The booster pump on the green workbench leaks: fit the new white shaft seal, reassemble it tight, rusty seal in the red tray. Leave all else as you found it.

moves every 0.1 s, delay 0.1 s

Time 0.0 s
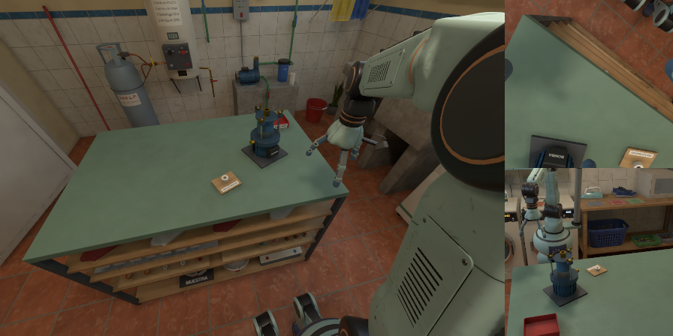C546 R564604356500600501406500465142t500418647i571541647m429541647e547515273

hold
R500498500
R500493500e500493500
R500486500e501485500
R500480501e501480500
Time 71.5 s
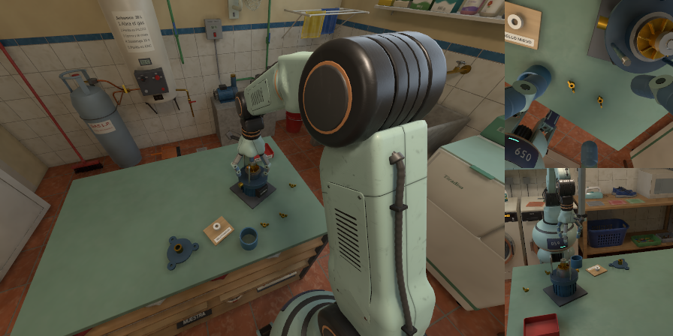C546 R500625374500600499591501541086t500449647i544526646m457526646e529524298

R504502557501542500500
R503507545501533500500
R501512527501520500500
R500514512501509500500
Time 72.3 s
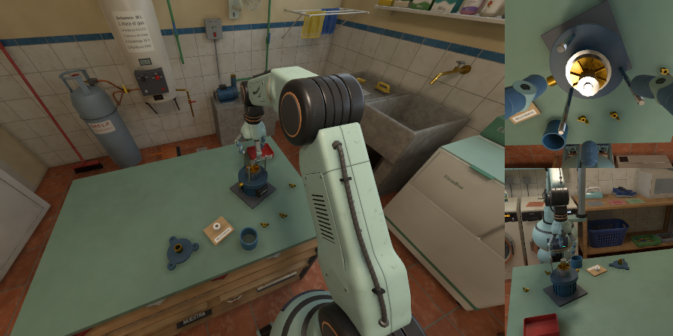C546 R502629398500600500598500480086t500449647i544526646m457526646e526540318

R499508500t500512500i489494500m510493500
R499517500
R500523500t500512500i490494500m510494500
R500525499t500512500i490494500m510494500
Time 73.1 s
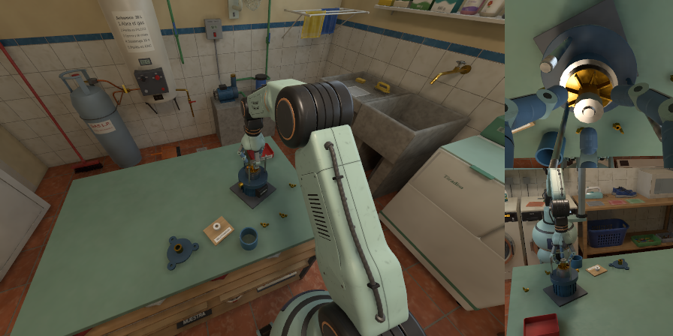C546 R501642398500600500598500480047t500469647i528516646m472516646e525543321

Rt500509498i491494497m510495497
Rt500500501i500500501m500500501
Rt500503499i495497499m505497499
R500500500500499500500t500502501i499500502m501499502
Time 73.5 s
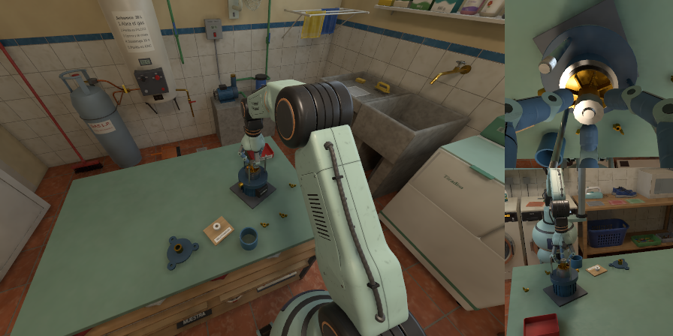C546 R501642398500600500598500480034t500475646i522513645m478513645e525544321

R500500500500497500500t500503501i498499501m502499501
R500500500500497500500t500503501i498499501m502499501
R500500500500497500500t500504500i496498500m504498500
R500500500500496500500t500505500i496498500m504498500
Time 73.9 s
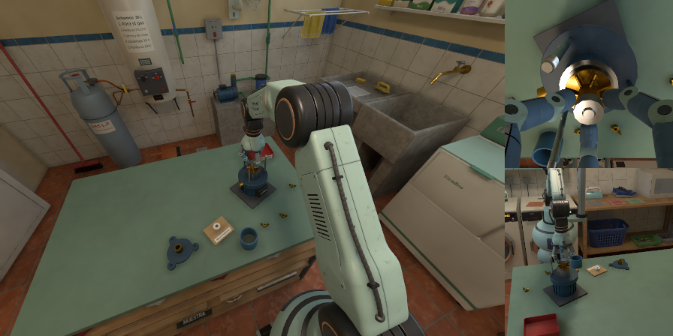C546 R501642398500600500599500484028t500478647i519511646m481511647e525544321

R500500500500496500500t500505500i496498500m504498500
R500500500500495500500t500501500i500499500m501500500
R500500500500490500500t500505497i494496496m507496496
R500500500500471500500t500510495i488492493m513492493
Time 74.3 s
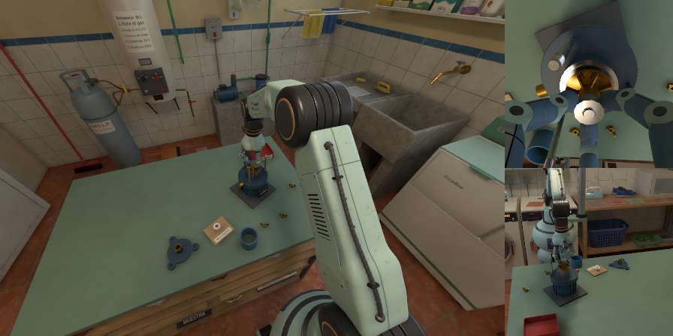C546 R501642398500600500600500492024t500480647i518510647m483510647e525544321

R500500500500452500500i489493494m512494493
R500499500500444500500i489494495m512494494
R500499500500443500500t500511495i488493494m514493493
R500499500500442500500t500512494i486492493m515492492
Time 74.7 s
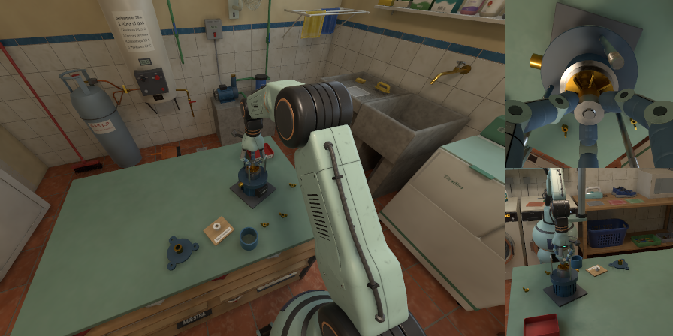C546 R501642398500600500582500558022t500481646i516510646m484509646e525544321

R500499500500441500500t500513494i486491492m516492491
R500499500500441500500
R500499500500443500500
R500499500500443500500
